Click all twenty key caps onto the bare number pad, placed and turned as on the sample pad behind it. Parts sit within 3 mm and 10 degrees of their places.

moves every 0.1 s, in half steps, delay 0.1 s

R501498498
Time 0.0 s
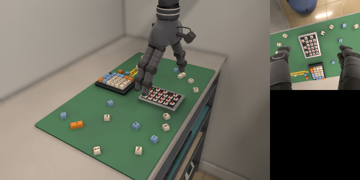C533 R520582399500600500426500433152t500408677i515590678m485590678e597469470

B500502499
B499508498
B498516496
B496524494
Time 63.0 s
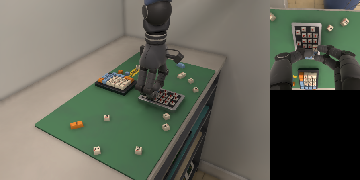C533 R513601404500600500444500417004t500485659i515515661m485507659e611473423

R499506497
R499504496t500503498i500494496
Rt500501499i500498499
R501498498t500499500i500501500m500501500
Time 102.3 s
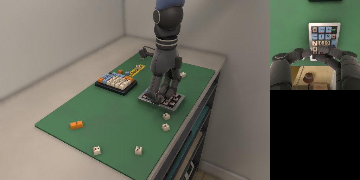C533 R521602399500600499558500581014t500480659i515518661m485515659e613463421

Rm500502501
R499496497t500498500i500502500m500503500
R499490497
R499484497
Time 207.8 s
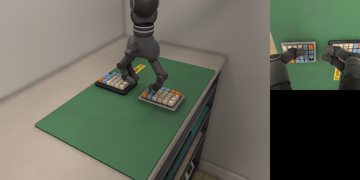C533 R504594409498600501420498560052t500459662i515534661m485534661e607473423

R526398452e528438486
R529412451e523420476
R525430456t500501500e520428477
R514456469
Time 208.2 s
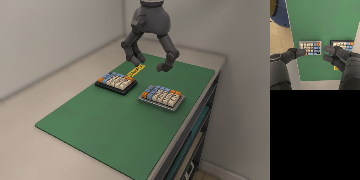C533 R511571399499600501420499560050t500463660i515536661m485535661e614453417

R506484487
hold
hold
hold
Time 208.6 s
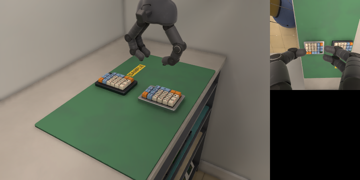C533 R512567397500600500420500560050t500463660i515536661m485535661e615452417

hold
hold
hold
hold
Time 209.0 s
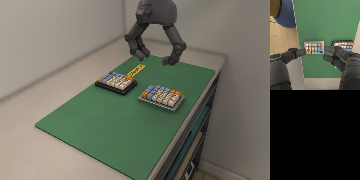C533 R512567396500600500420500560050t500463660i515536661m485535661e615452417

hold
hold
hold
hold
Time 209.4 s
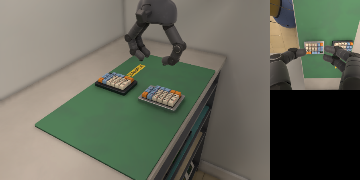C533 R512567396500600500420500560050t500463660i515536661m485535661e615452417

hold
hold
hold
hold
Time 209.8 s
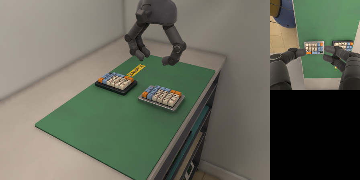C533 R512567396500600500420500560050t500463660i515536661m485535661e615452417

done
